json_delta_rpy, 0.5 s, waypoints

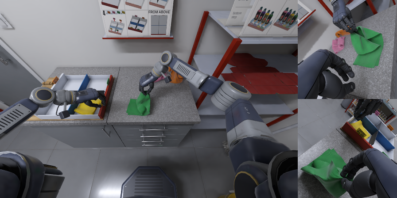R 552 13 128, 0 0 -100, -17 98 0, 0, tips 16 42 122, 24 55 125, 7 54 124, -10 43 56, -22 41 51. L 453 262 143, 16 -21 -97, -59 76 -26, 7, tips 15 -36 125, 24 -58 125, 6 -58 125, -10 -40 67, -21 -39 59. Base. Head 0 52. Camera 109 1 635, 61 0 -79, 0 -100 0

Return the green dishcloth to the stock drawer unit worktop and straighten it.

{"right": {"position": {"x": 0.0, "y": 0.1, "z": 0.0}, "thumb": {"thumb_x": 0.9, "thumb_y": 10.0, "thumb_z": -4.0}, "index": {"index_x": -1.9, "index_y": -5.6, "index_z": -2.2}, "middle": {"middle_x": -0.8, "middle_y": -4.1, "middle_z": -2.4}, "ring": {"ring_x": -0.1, "ring_y": 0.3, "ring_z": -0.4}, "little": {"little_x": 0.7, "little_y": -0.8, "little_z": 0.7}}, "left": {"position": {"x": 0.1, "y": 0.1, "z": -0.1}, "grip": 0.08, "thumb": {"thumb_x": 0.1, "thumb_y": 0.7, "thumb_z": -0.2}, "index": {"index_x": -0.8, "index_y": -0.1, "index_z": 0.6}, "middle": {"middle_x": 0.0, "middle_y": -0.1, "middle_z": 0.1}, "ring": {"ring_x": 0.0, "ring_y": 0.0, "ring_z": 0.1}, "little": {"little_x": 0.4, "little_y": 0.0, "little_z": 0.5}}, "base": {"forward": 0.0, "left": 0.1, "turn_left": 0.0}}
